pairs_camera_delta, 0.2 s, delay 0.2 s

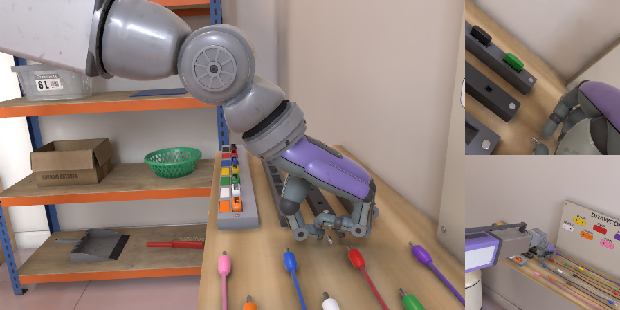R 108 98 406, 5 96 28, 100 -5 0, 0, tips 18 35 104, 19 61 104, 6 36 87, -8 31 78, -18 32 70. Base. Camera 212, -5 -96 -28

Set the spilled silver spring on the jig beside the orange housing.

position x=+0 y=+5 z=+2 thumb thumb_x=+0 thumb_y=+0 thumb_z=+0 index index_x=+0 index_y=+0 index_z=+0 middle middle_x=+0 middle_y=+0 middle_z=+0 ring ring_x=+0 ring_y=+0 ring_z=-1 little little_x=+0 little_y=+0 little_z=+0 | base forward=+0 left=+0 turn_left=+0.0
